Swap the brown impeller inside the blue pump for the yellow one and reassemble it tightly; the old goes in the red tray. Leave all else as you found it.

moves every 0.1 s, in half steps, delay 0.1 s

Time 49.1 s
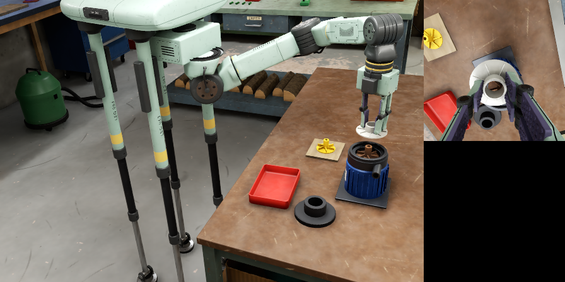C530 R595641508500600500568500427032e567608590

R539528588
R538544584
R532558572
R526572561
R522584550
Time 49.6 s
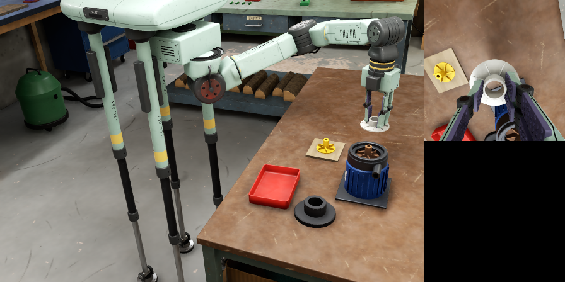C530 R604655529500600500568500427032e567615609

R517592536
R510592522
R505586513
R503566505
R502544502
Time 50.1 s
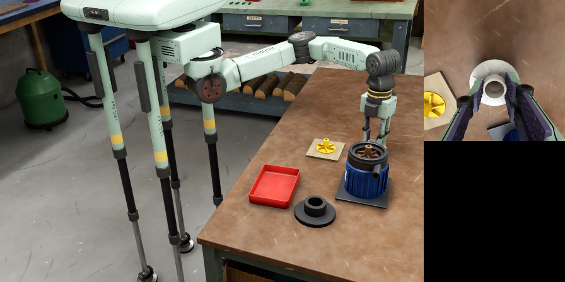C530 R607678535500600500568500427032e568627616

R500532502
R500526500
R500514500
hold
hold
R500504500500500500513
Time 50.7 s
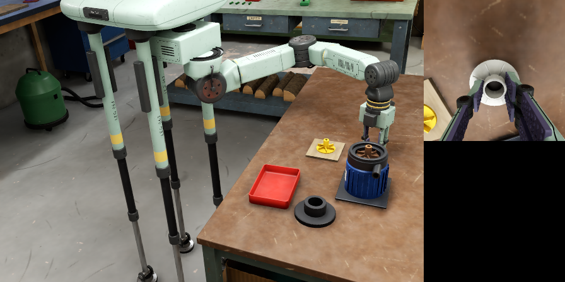C530 R607683535500600500568500427032e568629616

hold
hold
hold
hold
hold
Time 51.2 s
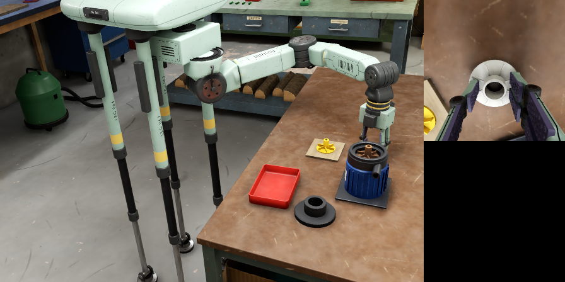C530 R607683535500600500568500427045e568629617

R500488498
R500470498e501494494
R497446495498500498500
R492424488493500492500
R483410474488500487500
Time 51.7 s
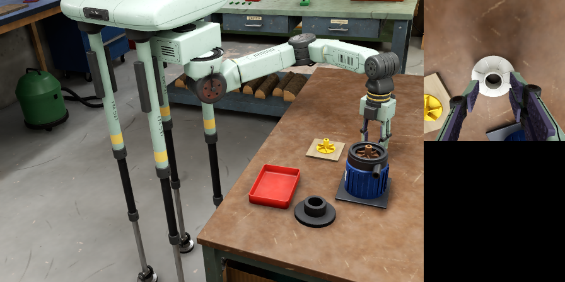C530 R606672534503600498568497427045e567625616

R472412459485500483500
R464420445484500480500
R458430436482500480500
R454438429480500479500
R452444427482500480500
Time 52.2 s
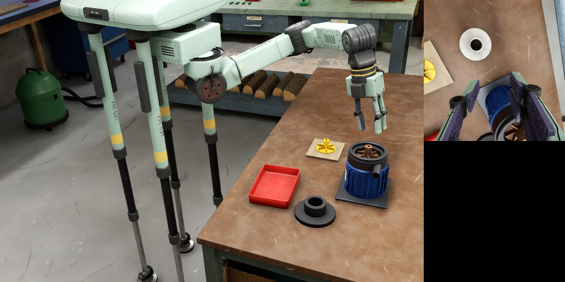C530 R596651519521596482566472430045e565615615

R451450424483500482500
R451456424485500485500e504478462
R456468436488500487500
R467478452491500492500
R481488472
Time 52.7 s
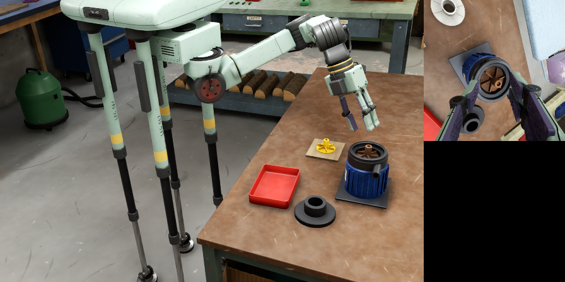C530 R584640501534589471561455434045e566608606

hold
hold
R500500500
hold
R505504495505502505497
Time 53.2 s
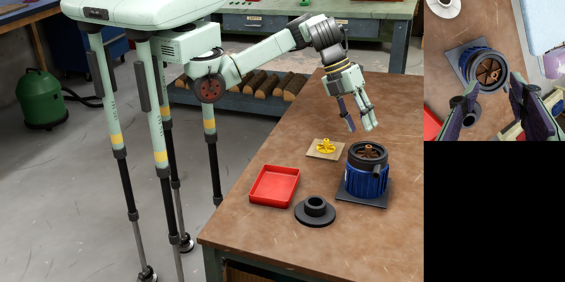C530 R583640499534589470561455435045e566608605

R515514489513500515500
R520520484522500523493
R518522483525500528500
R515522485526500530494
R513526488528500532500
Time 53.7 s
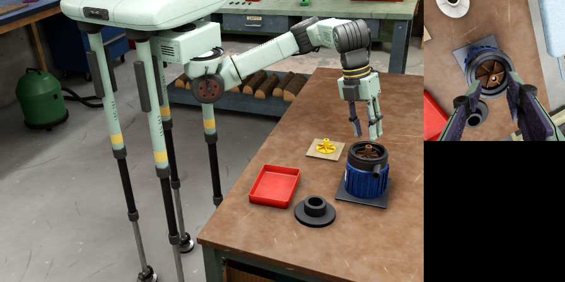C530 R588645495513598488567483428035e567608589

R508530491523500525500
R505532495512500513500
R502530498503500505500
R502528500502500500500
R500520500500500498468
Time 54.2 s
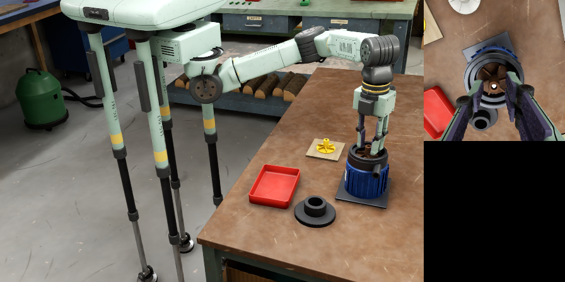C530 R589653494500600500568500427032e568612580

hold
hold
hold
hold
hold
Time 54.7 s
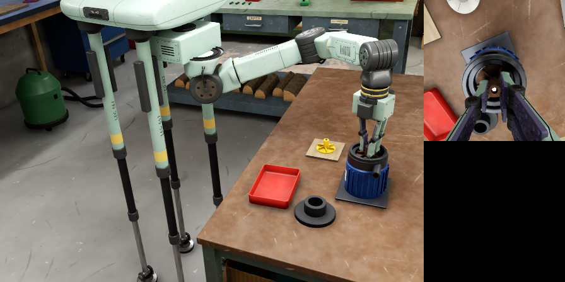C530 R589654494500600500568500427015e569613580

hold
hold
hold
hold
R500484500
R500464500
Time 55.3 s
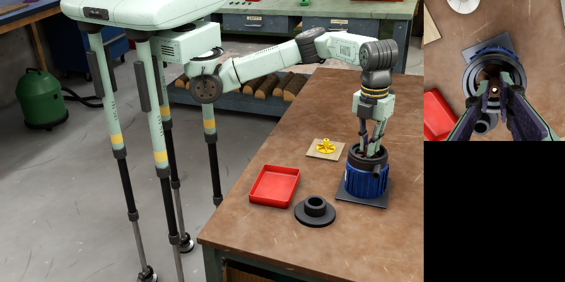C530 R589654494500600500568500427014e568612580

R500452500500500500500
R496452499
R473458502500504500500
R447466507500508500500
R424486511500510500500e500496520
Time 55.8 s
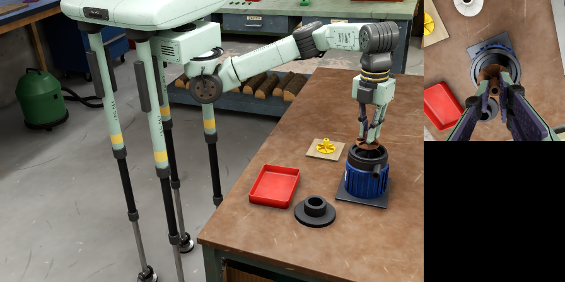C530 R585642495501600500567499426014e566606580

R405506513502514502500
R403524512502516502500
R401532512500518502500
R405536513500518502500
R405540513502518502500
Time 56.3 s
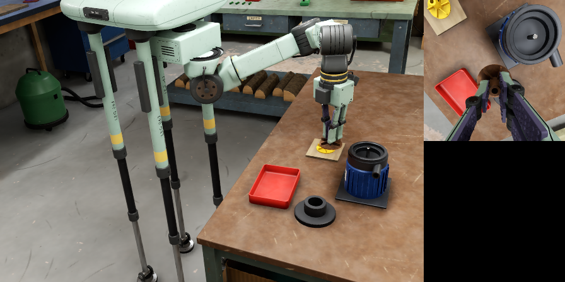C530 R559646498501600499555499417014e567607586

R408544511502518502500
R408548511502516502500e508522491
R414548510500514502500
R425544509500512502500
R441536508500508502500
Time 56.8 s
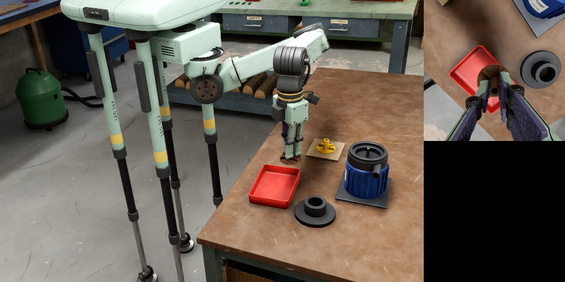C530 R535658501501600500542499409014e568611584

R462524504500504500500
R483512503
hold
R500500500
hold
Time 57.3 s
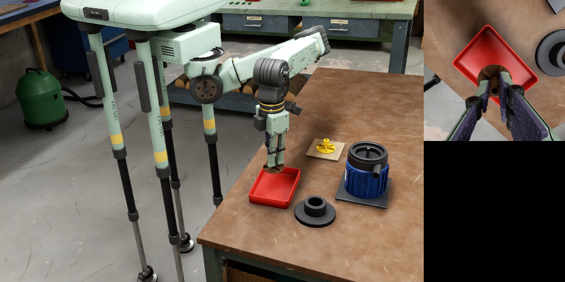C530 R528662502501600500540500408014e568611582

R500502500
R500516500
R500534500
R500552500
R500560500
R500552498
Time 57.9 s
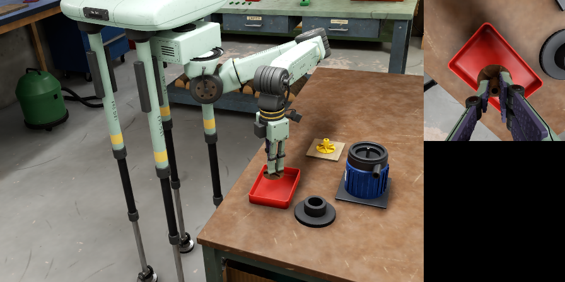C530 R528671502501600500540500408014e570616582

R500538500e507526497
R498528500e506522499
R500524500e502512498
R500514500
hold
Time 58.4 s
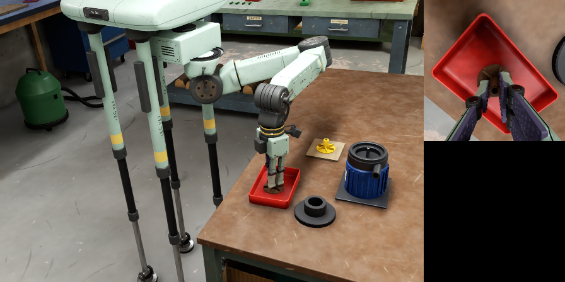C530 R528680502501600500540500408014e571620581

hold
R500504500500500500517
hold
hold
hold
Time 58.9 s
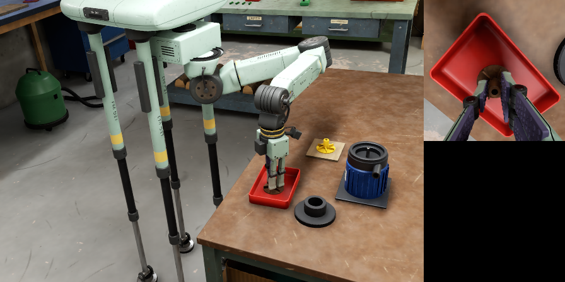C530 R528681502501600500540500408027e571620581

hold
hold
R500488500
R500468500
R503450505
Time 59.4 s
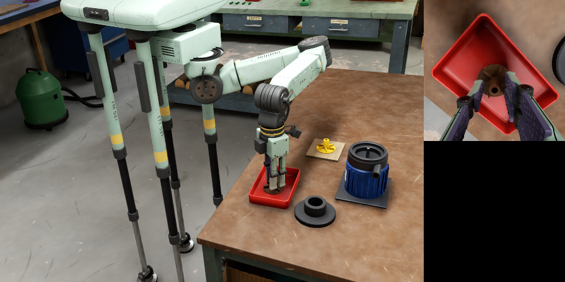C530 R528677502501600500540499408031e570618582

R508438510500500498500
R525440528497500493503
R548456555496500489500
R564476575495500487505e495500601
R572488583494500482500e490510614
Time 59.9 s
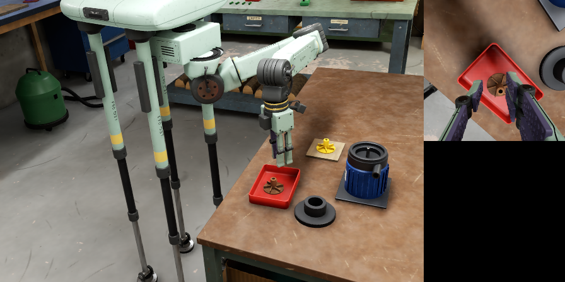C530 R537664513508600496540493408037e568613598

R571496582492500480504e482514615
R572500583492500478500e474520615
R574502583492500478503
R572504583494500478500
R571502582494500480500
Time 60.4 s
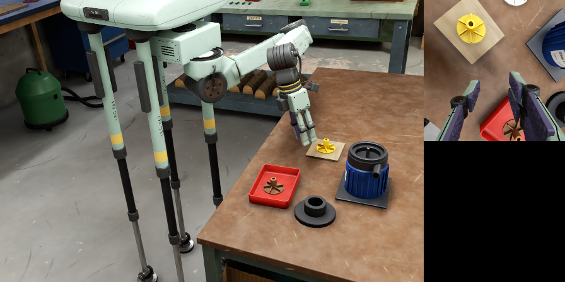C530 R558664536528595488537478410043e560619630

R567502580494500482500
R557502567497500487503
R543502550498500491500
R525500528
R510500510
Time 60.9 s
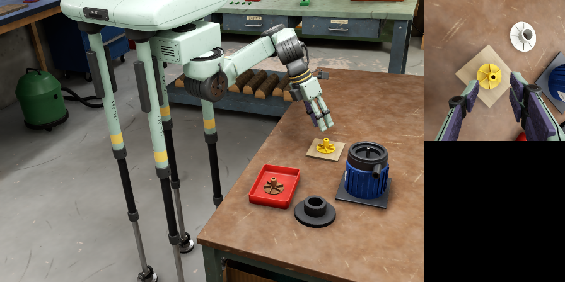C530 R571664552537591484534471410046e548628650

hold
hold
hold
R507510495506500511496
R513520488511500525491
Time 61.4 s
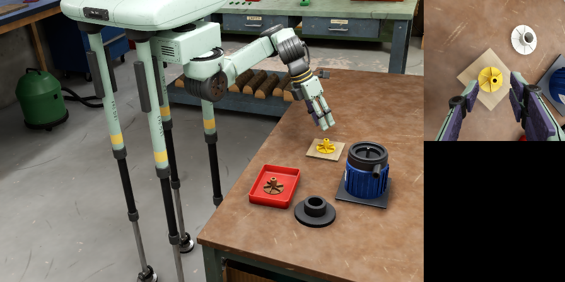C530 R572665552534593486535474410045e549627649

R514524484514500532500
R511524486515500534493
R508528489513500533500
R506532491513500533500e527498461
R503530495508500520500e511482478
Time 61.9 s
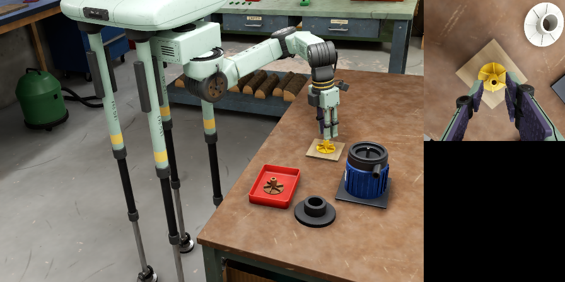C530 R575673548503600499539497408033e558627637

R500528498503498507500e501488494
R500524502
R500522500500500500468
R500514500
R500504500
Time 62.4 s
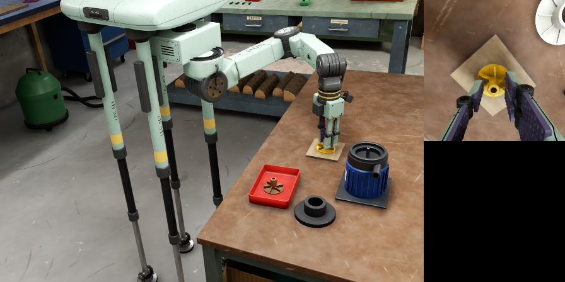C530 R575679548500600500540500408027e558627636

hold
hold
hold
hold
hold
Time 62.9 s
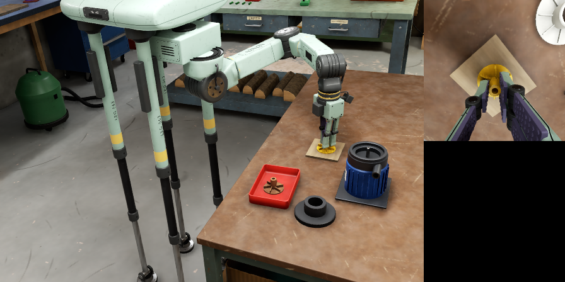C530 R575679548500600500540500408015e558627636

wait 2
R501482496
R502460490
R507440477
R511428459
R514422444
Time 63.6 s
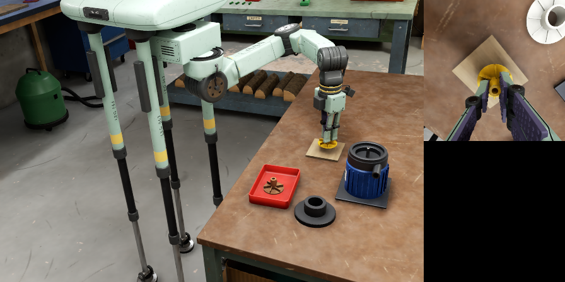C530 R576669544500600500540500408015e560620631

R515424438
R518428432
R520434426
R519442420
R521452419
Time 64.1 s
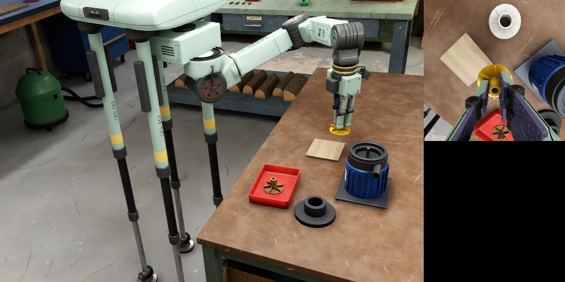C530 R581649526500600501540501408015e565608609

R523462413e510482406
R523474409e508492406
R525490409
R523504419
R517512438
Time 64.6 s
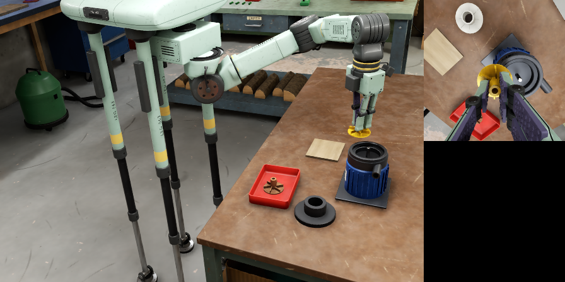C530 R587642502499600501540501408015e566606583

R510514461
R506510483
hold
hold
R500500500
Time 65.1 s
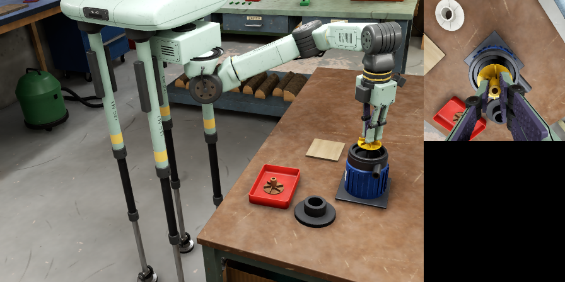C530 R589644494500600500540500408015e566607578

R500502500
R500510500
R500516502
R500520502
R500520502
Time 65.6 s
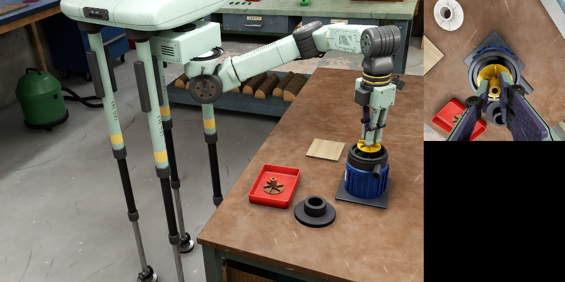C530 R589647494500600500540500408015e567608579

R500524500
R500530500
R500530500
R500526500
R500516500
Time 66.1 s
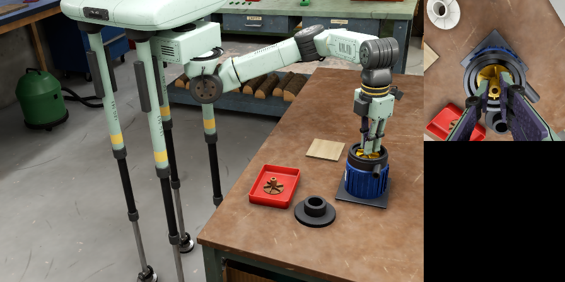C530 R589654494500600500540500408015e568611580

hold
hold
R500506500500500500516
hold
hold
hold
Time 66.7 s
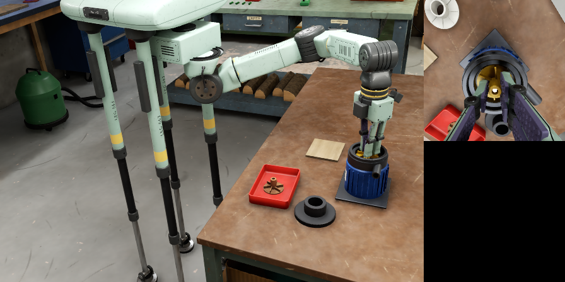C530 R589655494500600500540500408024e568612581

hold
hold
R500488500
R500468500
R502454509
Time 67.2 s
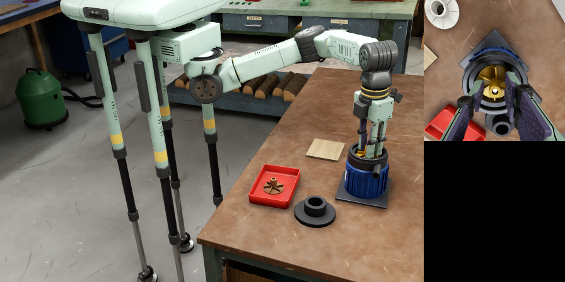C530 R589653495500600500540500408031e568610580

R505454526497500495503
R514466552494500489508
R521490582494500482500
R526512598490500478511e495510622
R528528602489500475500
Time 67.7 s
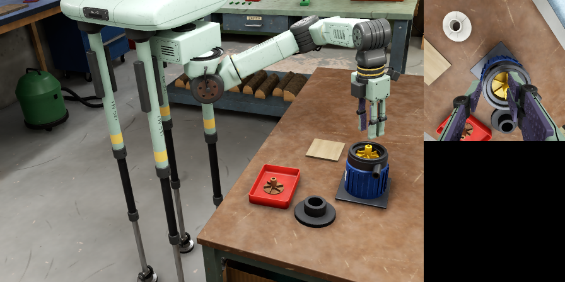C530 R592645508511599496539491408040e566607601

R526542598489500473512
R525552593489500473500
R522562580491500476509
R520574570490500479500
R513568546493500484503
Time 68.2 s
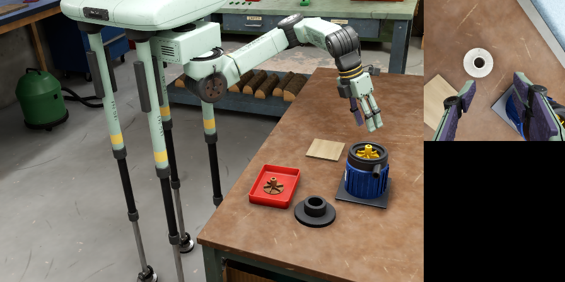C530 R599659533535592485535473410058e558617632

R505556524496500491500
R500536508499500496500
R502516502
hold
hold
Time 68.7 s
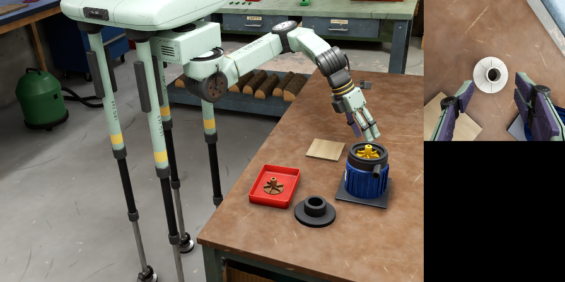C530 R600670538541589483532468411060e557622637

hold
R509508496504500511497
R520516492510500522492
R522520490514500532500
R519520490515500534495
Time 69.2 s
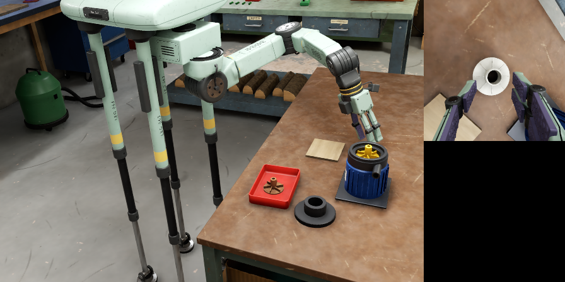C530 R604673537527595488537478409052e561622630

R516522491515500536500
R514524493513500533497
R509528496511500525500
R504528499507500516500
R502526500505500507500
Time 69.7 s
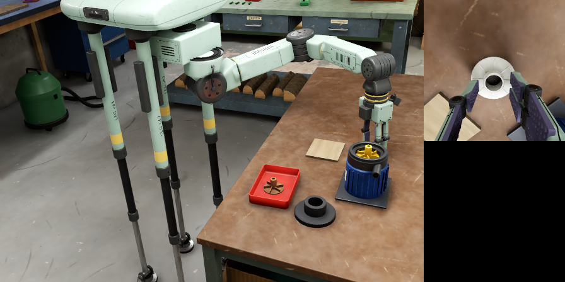C530 R607680535500600499539499408046e567625617

R502522500
R500514500
R500504500
hold
R500500500500500500460
R500500500500500500460
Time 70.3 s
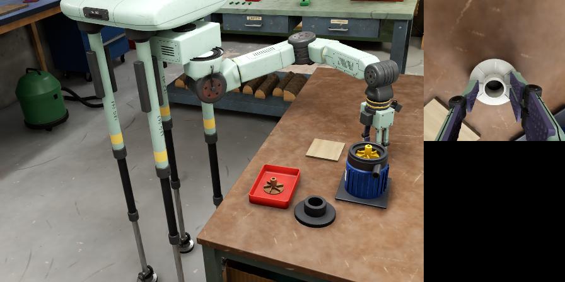C530 R607683535500600500540500408046e568626616

R500500500500500500460
R500500500500500500461
hold
hold
hold
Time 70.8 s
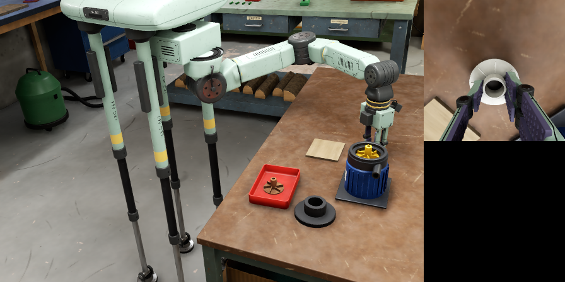C530 R607683535500600500540500408032e568626616

hold
R500478498
R499452496
R493426486
R489410475
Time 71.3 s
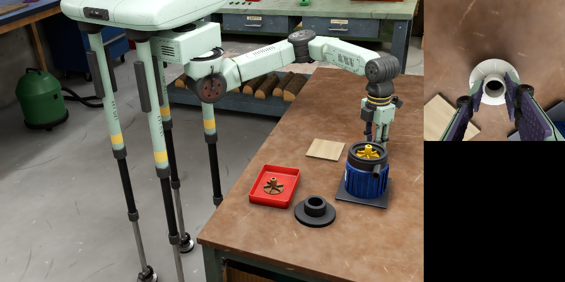C530 R607676535500600500540500408032e567621615

R484406462
R478408450e500460451
R474414439
R470424430
R464436419
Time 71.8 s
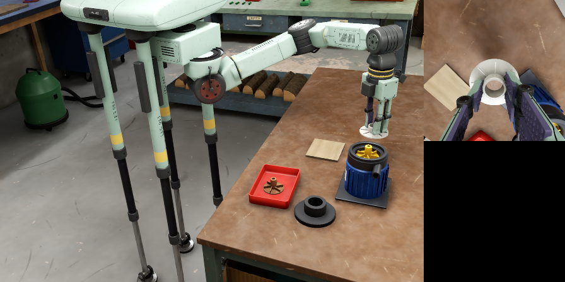C530 R601651521500600500540500408032e567610600

R461452412
R461476412
R461496414
R469510432
R482514457
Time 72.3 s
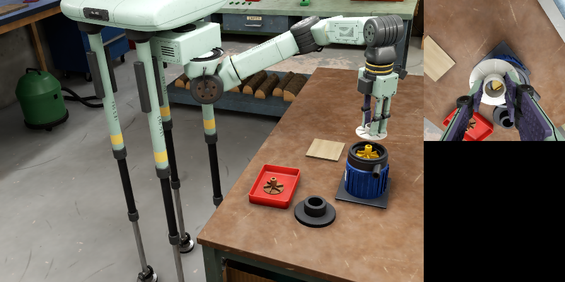C530 R590643498500600501539501408032e566605580

R492510480
hold
hold
hold
R500508502
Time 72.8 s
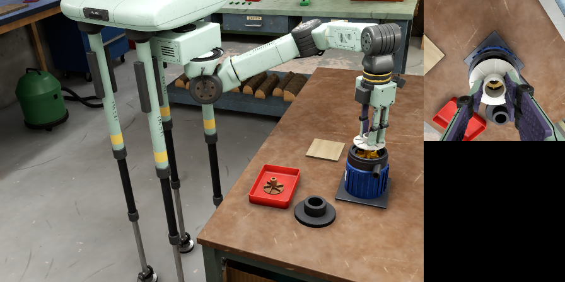C530 R589645494500600500540500408032e566606578

R500514502
R500518502
R500518502
R502518500
R500520500
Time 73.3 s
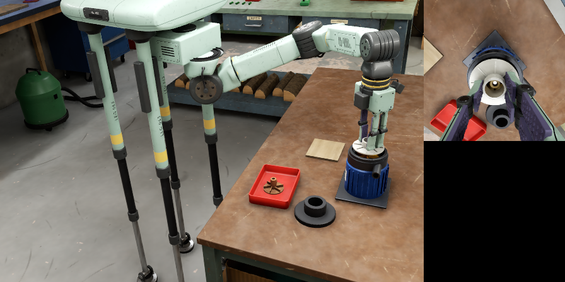C530 R589649495500600500540500408032e567608580

R500522500
R500520500
R500512500
hold
hold
R500506500500500500513
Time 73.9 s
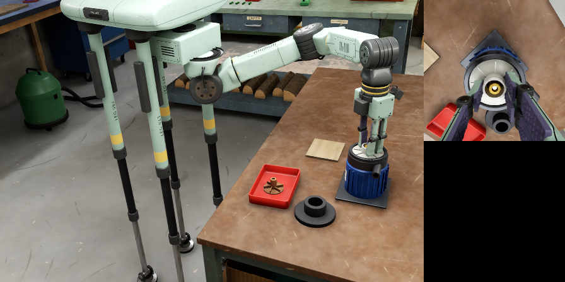C530 R589652495500600500540500408032e567610580

hold
hold
hold
hold
hold
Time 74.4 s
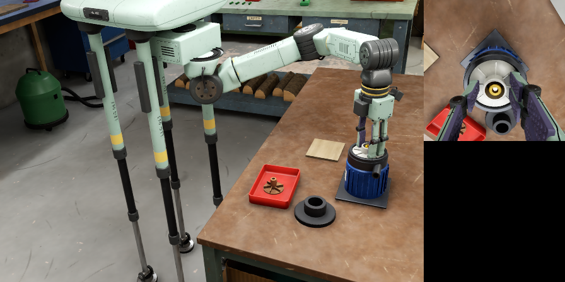C530 R589653495500600500540500408045e567610580

R500490500
R500474500
R493468496498500500503
R479472492496498499500
R458488485491492496510
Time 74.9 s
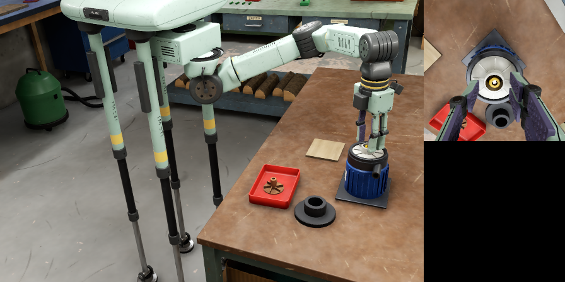C530 R587648494500600499540499408048e566607580

R434506476484488490500e503500525
R419520469478484489515
R417528468476482489500
R413532465471480490519e508516522
R413536465470480489500e509522516
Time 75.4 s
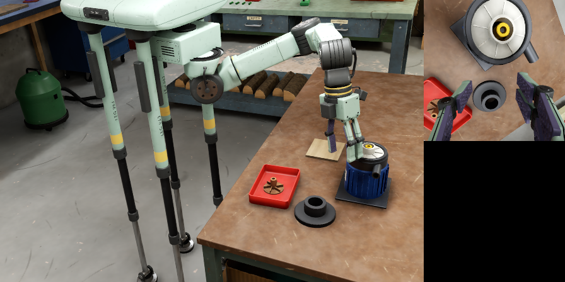C530 R566653486513597479552476418073e567608587

R419540469471482492511
R424542472475486493500
R441538477480490496506
R462534486488494499500
R481524492494496501500
